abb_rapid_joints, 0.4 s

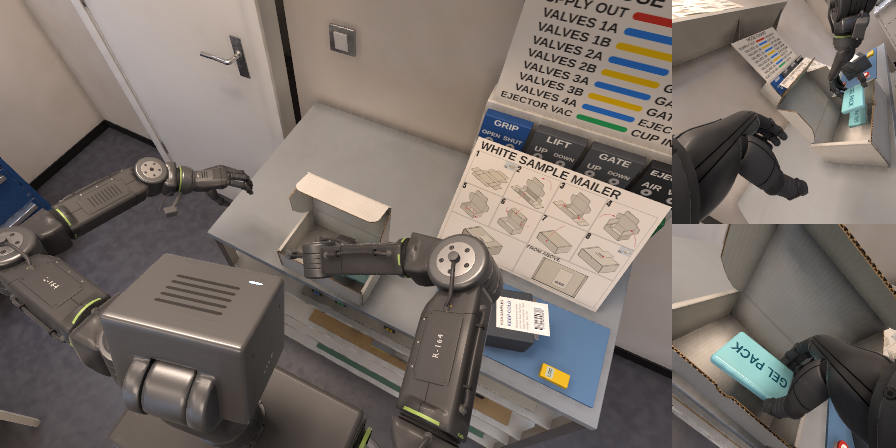R joints 99 0 -118 102 55 -72 114, 463 84 936, -1 -1 -100, 100 0 -1, 49, tips 13 10 104, 18 72 105, 4 72 105, -11 63 101, -23 67 92. L joints 72 91 -86 102 150 -38 -77, 475 366 1024, 28 -32 -90, -60 68 -43, 58, tips 13 -4 105, 18 -75 105, 3 -75 105, -11 -75 102, -23 -76 91. Torso joints 762. Base. Camera 49 -161 1838, 47 28 -84, 45 -89 -5
T_ROB_R: MoveAbsJ [98.6,0.2,-118.2,102.0,55.0,-72.1,114.4], vmax, fine, tool0;
T_ROB_R: g_MoveTo 49.3;
T_ROB_R: Set_thumb [13.1,10.1,104.4];
T_ROB_R: Set_index [17.9,71.9,105.5];
T_ROB_R: Set_middle [3.6,72.2,105.3];
T_ROB_R: Set_ring [-10.8,63.3,101.3];
T_ROB_R: Set_little [-23.1,66.9,91.9];
T_ROB_L: MoveAbsJ [72.1,91.3,-86.5,101.7,149.9,-37.6,-76.9], vmax, fine, tool0;
T_ROB_L: g_MoveTo 58.0;
T_ROB_L: Set_thumb [12.7,-4.0,104.8];
T_ROB_L: Set_index [18.0,-74.6,105.3];
T_ROB_L: Set_middle [3.2,-74.7,105.1];
T_ROB_L: Set_ring [-10.8,-75.2,102.1];
T_ROB_L: Set_little [-22.9,-76.3,91.1];
Set_torso [762.4];
Set_base [0.0,0.0,0.0];

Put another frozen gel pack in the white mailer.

T_ROB_R: MoveAbsJ [79.5,-8.1,-109.4,75.7,44.9,-72.2,99.5], vmax, fine, tool0;
T_ROB_R: g_MoveTo 34.9;
T_ROB_R: Set_thumb [14.7,37.4,98.3];
T_ROB_R: Set_index [17.1,57.4,104.4];
T_ROB_R: Set_middle [3.2,60.0,103.1];
T_ROB_R: Set_ring [-10.7,63.5,101.3];
T_ROB_R: Set_little [-23.2,67.3,91.8];
T_ROB_L: MoveAbsJ [72.2,91.3,-86.5,101.8,149.9,-37.6,-76.9], vmax, fine, tool0;
T_ROB_L: g_MoveTo 57.7;
T_ROB_L: Set_thumb [12.4,-3.5,104.8];
T_ROB_L: Set_index [18.0,-75.2,105.4];
T_ROB_L: Set_middle [3.2,-74.6,105.1];
T_ROB_L: Set_ring [-10.8,-74.7,102.1];
T_ROB_L: Set_little [-22.8,-76.4,92.0];
Set_base [0.0,0.1,0.0];
